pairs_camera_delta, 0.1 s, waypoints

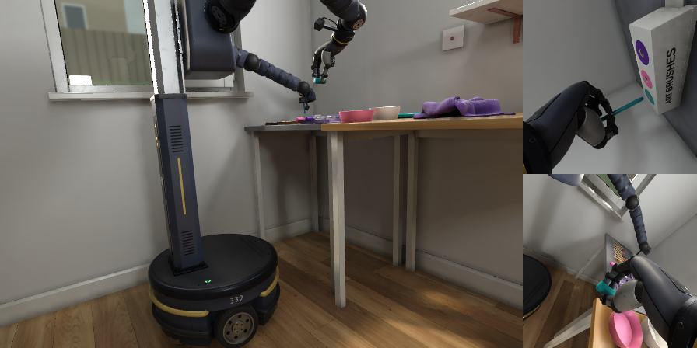R 204 -331 1047, -6 88 46, -37 -45 81, 14, tips 16 31 125, 24 61 125, 7 59 126, -10 43 56, -22 42 51. L 258 -438 1842, -34 12 93, -93 13 -35, 0, tips 18 -36 106, 19 -53 108, 7 -44 67, -10 -41 60, -21 -40 54. Base. Camera 807, -6 -98 -17

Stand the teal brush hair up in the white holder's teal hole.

R: position x=+1 y=+0 z=+0 rotation rx=+0.3 ry=+0.2 rz=+0.6 grip=-14 thumb thumb_x=+1 thumb_y=+13 thumb_z=-4 index index_x=-1 index_y=-8 index_z=-3 middle middle_x=+0 middle_y=-7 middle_z=-3 ring ring_x=+0 ring_y=+0 ring_z=+0 little little_x=+1 little_y=-1 little_z=+1 | L: position x=+2 y=+5 z=+2 rotation rx=+0.1 ry=-0.2 rz=+1.1 grip=+1 thumb thumb_x=+0 thumb_y=-2 thumb_z=-1 index index_x=+0 index_y=+3 index_z=-2 middle middle_x=+0 middle_y=+0 middle_z=+0 ring ring_x=+0 ring_y=+0 ring_z=+0 little little_x=+0 little_y=+0 little_z=+0 | base forward=+0 left=+0 turn_left=+0.0
